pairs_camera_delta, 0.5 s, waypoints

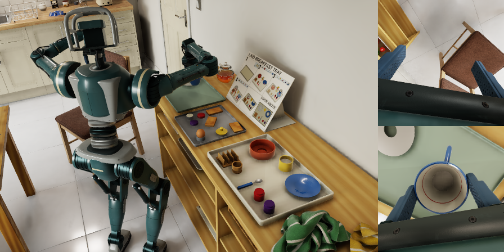R 35 -309 1988, 17 67 72, 89 21 -40, 81. L -558 -365 2016, 7 84 54, -94 -13 32, 110. Base. Camera 976, -6 -84 -55

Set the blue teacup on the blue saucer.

R: position x=+79 y=+17 z=-57 rotation rx=+2.1 ry=+28.6 rz=+18.7 grip=-5 | L: position x=+0 y=+0 z=+0 | base forward=+0 left=+0 turn_left=+0.0
